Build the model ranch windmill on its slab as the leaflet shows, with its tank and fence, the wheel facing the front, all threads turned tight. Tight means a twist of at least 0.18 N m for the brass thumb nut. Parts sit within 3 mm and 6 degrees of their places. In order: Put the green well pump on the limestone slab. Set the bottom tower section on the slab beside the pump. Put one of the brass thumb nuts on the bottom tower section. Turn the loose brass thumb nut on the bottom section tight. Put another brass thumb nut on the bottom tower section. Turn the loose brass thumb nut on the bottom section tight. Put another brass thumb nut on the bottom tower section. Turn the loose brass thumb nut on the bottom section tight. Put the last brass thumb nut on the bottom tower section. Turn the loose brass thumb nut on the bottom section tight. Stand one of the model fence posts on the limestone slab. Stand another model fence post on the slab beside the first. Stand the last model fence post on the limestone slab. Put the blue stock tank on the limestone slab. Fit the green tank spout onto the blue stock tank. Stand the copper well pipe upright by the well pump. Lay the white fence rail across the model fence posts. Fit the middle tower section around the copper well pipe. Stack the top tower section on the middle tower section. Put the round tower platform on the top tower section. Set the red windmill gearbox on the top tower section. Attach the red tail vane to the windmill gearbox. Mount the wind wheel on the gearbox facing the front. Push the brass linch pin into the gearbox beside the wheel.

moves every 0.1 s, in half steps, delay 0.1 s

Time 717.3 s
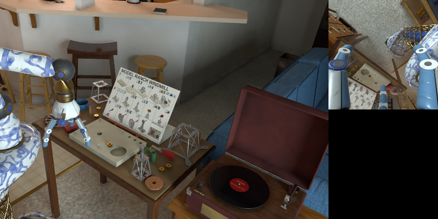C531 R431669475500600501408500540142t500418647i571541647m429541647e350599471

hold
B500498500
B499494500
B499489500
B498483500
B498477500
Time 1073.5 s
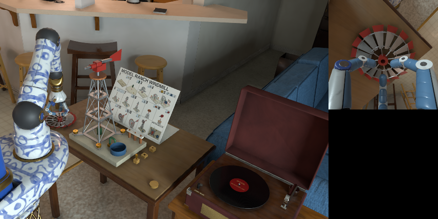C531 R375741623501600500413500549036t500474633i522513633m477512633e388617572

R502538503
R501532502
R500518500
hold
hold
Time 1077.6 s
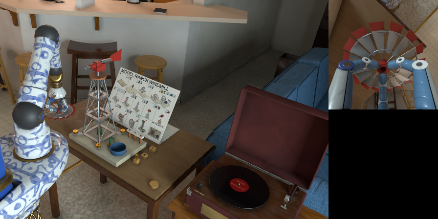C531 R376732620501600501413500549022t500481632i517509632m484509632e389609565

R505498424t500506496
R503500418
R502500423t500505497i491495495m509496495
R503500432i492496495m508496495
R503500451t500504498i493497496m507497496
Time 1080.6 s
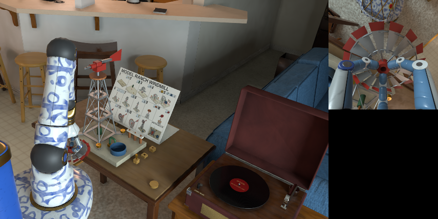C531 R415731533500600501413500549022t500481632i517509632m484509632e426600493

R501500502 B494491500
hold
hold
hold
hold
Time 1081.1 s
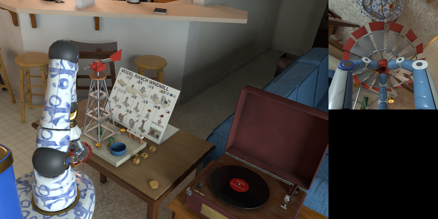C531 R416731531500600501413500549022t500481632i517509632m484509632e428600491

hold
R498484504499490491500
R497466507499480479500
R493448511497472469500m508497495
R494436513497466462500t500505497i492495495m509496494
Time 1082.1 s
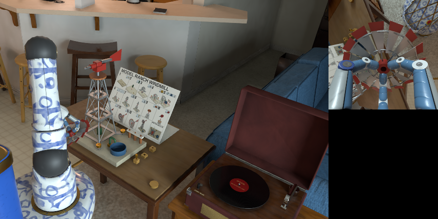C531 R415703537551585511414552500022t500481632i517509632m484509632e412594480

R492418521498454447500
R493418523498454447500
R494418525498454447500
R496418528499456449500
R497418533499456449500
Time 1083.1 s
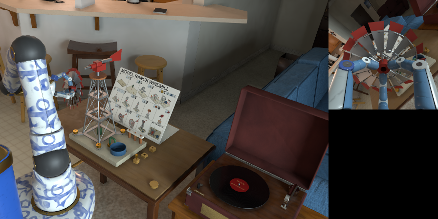C531 R416657555572521566511590458022t500481632i517509632m484509632e410590468

R519440542499462456500
R521456538498468463500
R522472536498474471500
R522486531500484481500
R520496528
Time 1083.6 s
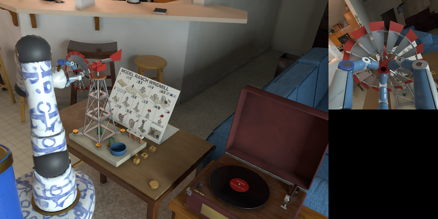C531 R421646565557503582547580464022t500481632i517509632m484509632e415588464

R512500516501498497500
hold
R500500500
hold
hold
hold
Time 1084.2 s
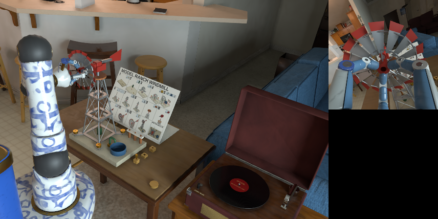C531 R422646568556502583549580465022t500481632i517509632m484509632e415589465

hold
R501500502
R500500507
R500498512500502500500
R502498511
R503498508
R503498505
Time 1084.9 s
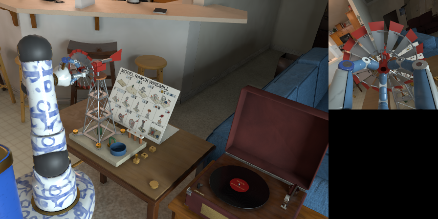C531 R422646570557502582548580464022t500481632i517509632m484509632e414589467

R503500505
R503500505
R503498505
R505498504
R505498504
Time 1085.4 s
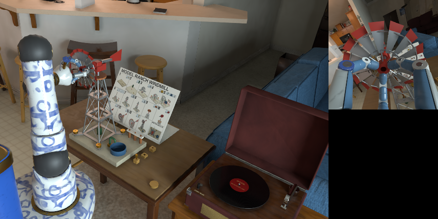C531 R423646571557502582548580464022t500481632i517509632m484509632e414589467

R506500506
R504500507
R504498507
R504498507
R505500504
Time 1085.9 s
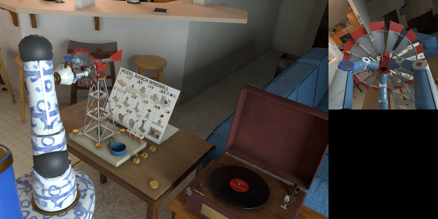C531 R424646573557502582548580464022t500481632i517509632m484509632e415590468

R502502503
R502502503
R502500503
R504500502
R504500502
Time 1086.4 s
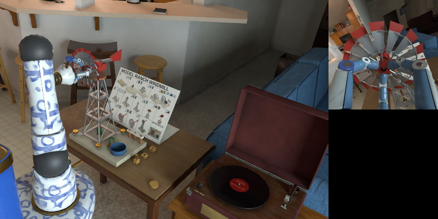C531 R425646574557502582548580464022t500481632i517509632m484509632e415590469

R502500503
hold
R500500500
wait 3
R501500502498502501500
R503500505
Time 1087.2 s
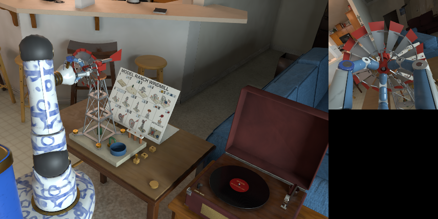C531 R426646574557502582548580464022t500481632i517509632m484509632e414590469

R505500509
R507500507
R507500507
R508500509
R508500509
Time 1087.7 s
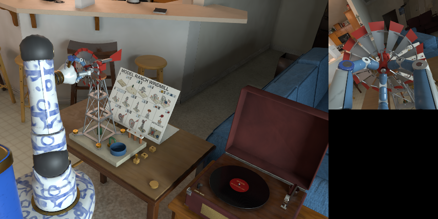C531 R427646576558503582548580463022t500481632i517509632m484509632e415590471

R505500509
R502500503
hold
hold
hold
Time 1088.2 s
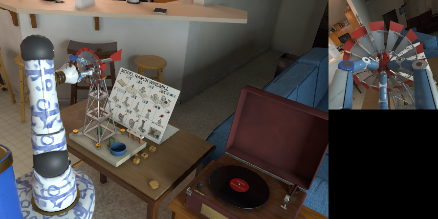C531 R428647578558503582548580463022t500480632i517509632m484509632e415591471

hold
Rt500503499i495497498m506497497
Rt500499500i499500500m501500500
Ri501500500m499500500
Rt500498500i501501500m498501500
Rt500498500i502501500m498501500
Rt500497500i502501500m498502500
Rt500496500i504502500m496503500
Ri502501500
Rm496502500
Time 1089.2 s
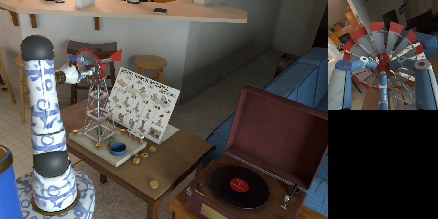C531 R428647578558503582548580463032t500476632i521512632m480511632e415591471

Rt500498500m499501500
hold
Rm501500500
R495498491
R485498476t500501500m501499500
R478498469m499500500
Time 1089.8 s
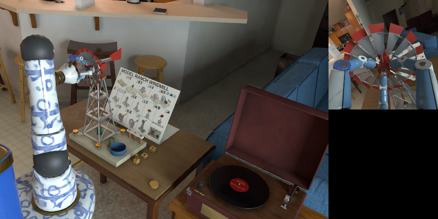C531 R427646576558503582548580463034t500474632i521512632m479512632e415590471

R479500470i500501500m499500501
R486498481t500500501i501501500m499501501
hold
R499500498
hold
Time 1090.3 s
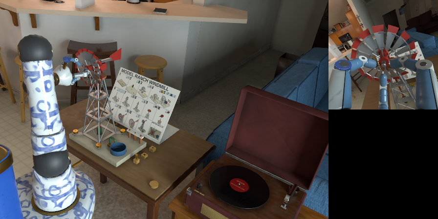C531 R423646571558503582548580463035t500475633i522513632m479512632e414589468

hold
hold
Rt500498502i502501502m497501502
Rt500486510i512507511m487507511
Rt500467516i530517516m470518516
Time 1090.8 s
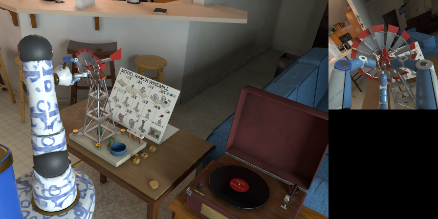C531 R423646571558503582548580463041t500471636i525514636m475514636e414589468

Rt500456512i540523512m460524512
Rt500460505i536521504m464521504
Rt500474498i523514498m476513498
Rt500487498m489506498
hold
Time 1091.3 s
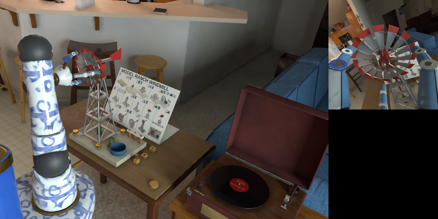C531 R423646571558503582548580463142t500420647i569540647m430540647e414589468

Ri502501500
hold
R500504488500504504500t500510500i494496500m505497500
R500514465500508514500t500513500i489494500m510495500
R504528446500516526500i490494500m510495500
R514540435498524539500t500508499i491495499m509495499
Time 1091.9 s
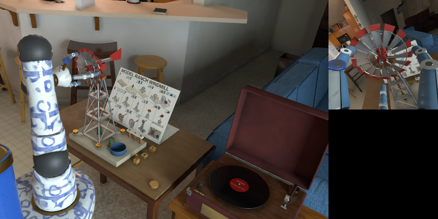C531 R423649566560507579540583462129t500429647i563536647m436537647e415589465

R527552434497530549500t500506500i490494500m509495500
R538556439499534555500t500505500i490494500m509494500
R547556447499538559500t500505500i489494500m510494500
R553556456497538560500t500506500i490494500m510494500
R556554465497536560500t500507500i490494500m510494500
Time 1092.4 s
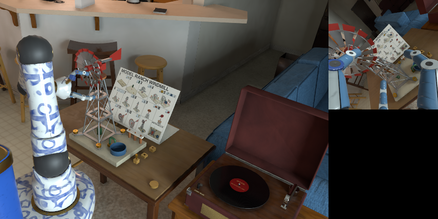C531 R432664550569539561486590458102t500438647i549528647m450529647e419587457

R560554472497536560500t500508500i490494500m510494500
R563554477496536559500t500508500i490494500m510494500
R566552481496536559500t500508500i490494500m510494500
R566550485497534560500t500508500i490494500m511494500
R565550488499534559500t500510500i489494500m511494500
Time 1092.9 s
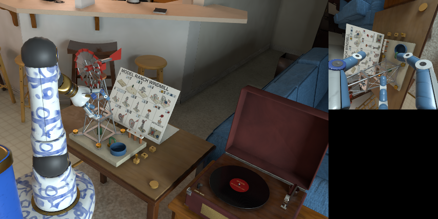C531 R448680542554575539430565472072t500450647i535520647m464520647e424586453

R569552490499536559500t500512500i489494500m511494500
R570554492497536560500t500512500i491495500m510494500
R574556494499536559500t500512500i495497500m505497500
R575558496500534557500t500512500i497498500m504498500
R573562497499534559500t500504499i498499499m502499499
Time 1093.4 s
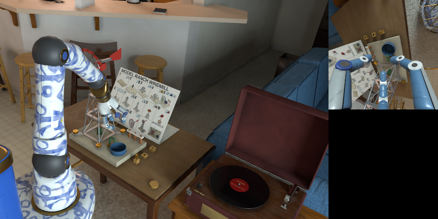C531 R467696539517595527402518501041t500467647i522513647m477513647e432588465

R572564498500534561500t500503498i493496497m508496497e579538583
R570570499502534560500t500502500i499500500m501499500e599552580
R568578500502534560500t500503501
R564584500500534557500
R555586501500532554500t500501500i501500500m499500500
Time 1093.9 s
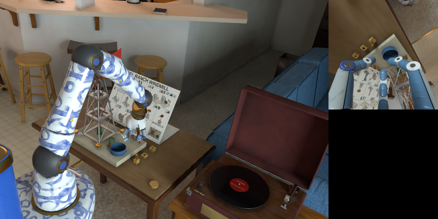C531 R486714539474592529412465532033t500473647i520512646m480511646e459604485

R539582502501526547500t500505498i494496497m507496497
R525574503502520537500t500503500i501500500m500501500
R514562503501514525500
R503546501501508513500
R497528499m498501501
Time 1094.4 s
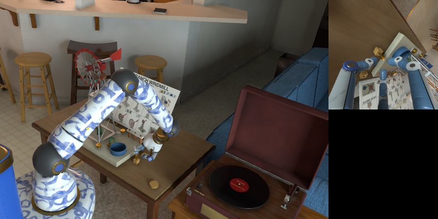C531 R495734539452580536435440547030t500476647i520511646m481512646e479624490

R496512500m499500500
R497502499498500501500
hold
R498500501500500500500
R498500501
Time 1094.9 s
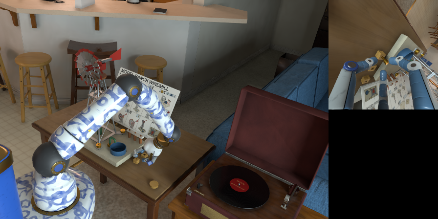C531 R494736539451579536437439548032t500476647i521512646m480512646e480625490

hold
hold
R491510508
R483522515502500499500e493512516
R482526516e494514518
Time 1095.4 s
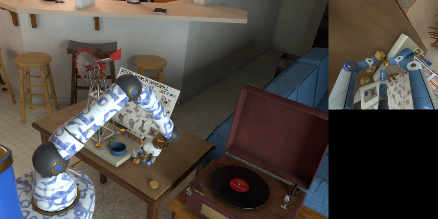C531 R492739541451579537436439547032t500476647i521512646m480512646e480626492

R484522512e499510510
R491512505
hold
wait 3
Rt500495500i497498501m503498501
Ri493496497m507496497
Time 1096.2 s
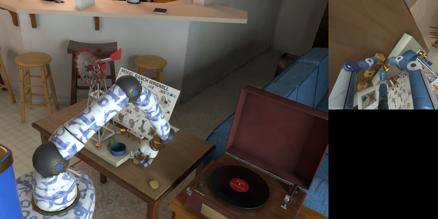C531 R490742543452579537436439547032t500476647i521512646m480512646e480628493

Rt500495499
Rt500494500i493496497m507496497
Rt500493500i493496497m507496497
Ri493497496m506496496
Ri493497496m507496496
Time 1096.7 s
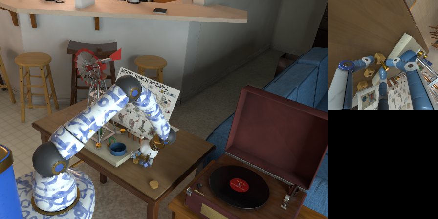C531 R490742543452579537436439547026t500467647i513507644m487507644e480628493

Rm506498497
Ri494499498
hold
hold
hold
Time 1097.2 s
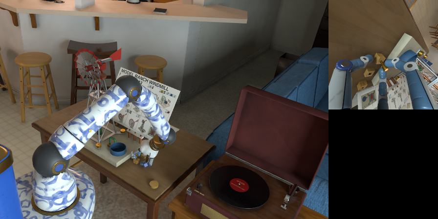C531 R490742543452579537436439547026t500465647i512506643m488506643e480628493

R497500502
R494500506
R494498506
R497496502
R500492500
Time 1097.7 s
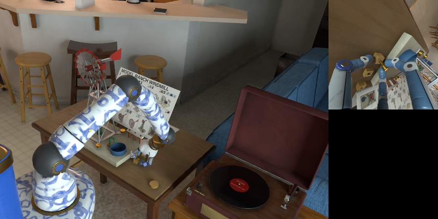C531 R489741544452579537436439547026t500465647i512505643m488505643e479627493

R500488500
R500486500
R499484498
R500482500
R500484500
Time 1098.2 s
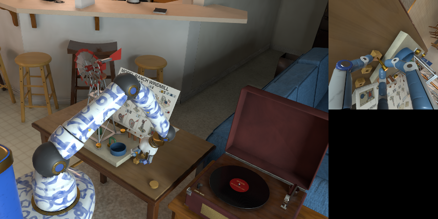C531 R489737543452579537436439547026t500465647i512505643m488505643e478625492

R500490500
hold
hold
hold
R498478501500504500500
R494456501500510500500
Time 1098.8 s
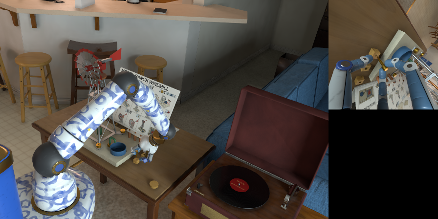C531 R489736543452579537436439547026t500465647i512505643m488505643e477623492

R482436502500516500500
R469424503500522500500
R455414504500528500500
R446410503498530501500
R437410501499532503500
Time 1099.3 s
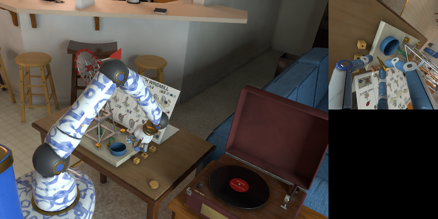C531 R482716545461579547447439559026t500465647i512505643m488505643e462604482

R433412502499534503500
R431414503501536502500
R430416505500536500500
R430416505498536501500
R433418506499536503500
